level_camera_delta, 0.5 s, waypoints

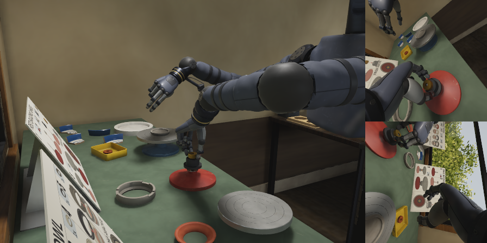R -114 222 1129, -67 74 5, -16 -7 -99, 53, tips 15 13 124, 24 81 125, 6 80 125, -10 40 66, -22 39 59. L 35 336 917, 1 100 -1, 57 -1 -82, 36, tips 15 -21 124, 24 -72 125, 7 -72 125, -10 -40 66, -22 -39 58. Base. Camera 434, 0 24 97, 100 0 0

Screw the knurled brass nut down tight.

R500500500500500500501t500500500i500500500r500500500l500500500 L498500500500394501501t500500500i500501500m500500500r500500500l500500501 B500500500
